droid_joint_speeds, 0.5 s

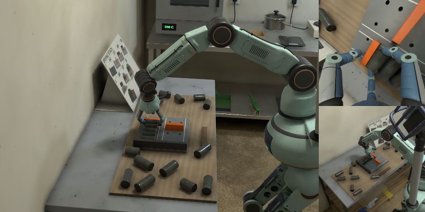R joints -9 49 75 -31 60 -62, 570 -15 68, -6 -44 -90, 0 90 -44, 58, tips 0 -35 145, 34 17 146, -33 17 146. Torso joints 278. Base. Camera 374 1714 993, 9 -89 -44, -99 -10 2

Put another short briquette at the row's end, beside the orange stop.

[0.00, 0.02, 0.00, -0.01, -0.02, 0.01, 0.45, 0.000, -0.024, 0.002, 0.026, 0.016, 0.004, -0.027, 0.015, 0.003, 0.000, 0.000, 0.000, 0.000]
